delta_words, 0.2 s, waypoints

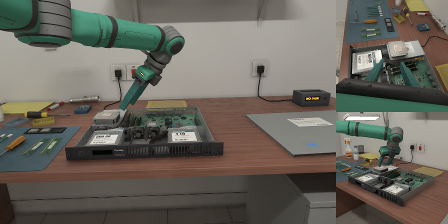R -152 239 875, -58 79 20, 32 0 95, 60. Camera 1126, -1 30 95, 100 3 0

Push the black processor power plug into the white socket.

R right 8 up 21 tipaway 0
